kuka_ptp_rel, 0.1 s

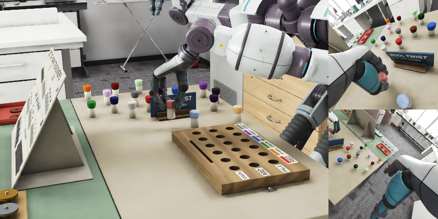R joints 109 83 -23 135 -84 104 -131, 471 -364 1157, 0 0 -100, 100 0 0, 119, tips 21 -14 152, 30 130 154, 6 130 155. L joints 114 45 -67 93 93 -69 -16, 815 129 929, 0 0 -100, -48 88 0, 17, tips 21 -39 153, 34 -75 155, 9 -77 154. Torso joints 289. Base. Camera 1621 1328 1366, -52 -80 -30, -83 55 -4

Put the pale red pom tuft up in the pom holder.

R: PTP_REL {A1 -0.15, A2 0.15, A3 -0.03, A4 -0.03, A5 -0.03, A6 -0.20, A7 -0.11}
L: PTP_REL {A1 0.06, A2 1.66, A3 0.56, A4 -0.42, A5 1.37, A6 -0.80, A7 -1.95}
L: GRIP(2.2)
L: SET_index({index_x -0.3, index_y 0.7, index_z -0.9})
